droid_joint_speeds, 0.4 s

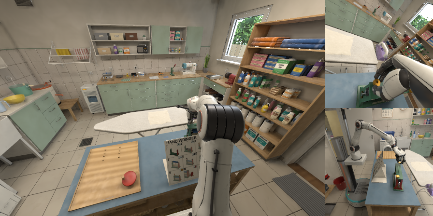R joints 21 23 94 -27 32 20, 703 -255 214, 0 0 -100, 82 -58 0, 22, tips 22 46 176, 34 89 178, 9 88 177, -14 60 79, -31 60 72. Torso joints 587. Base. Camera 30 136 816, 83 -18 -53, -21 -98 0

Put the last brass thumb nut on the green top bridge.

[0.00, 0.02, 0.01, -0.01, -0.03, 0.03, 0.95, 0.000, 0.000, 0.000, 0.000, 0.000, 0.000, 0.000, 0.000, 0.000, 0.000, 0.000, 0.000, 0.000, 0.000, 0.000, 0.000, 0.000, 0.000, 0.000]
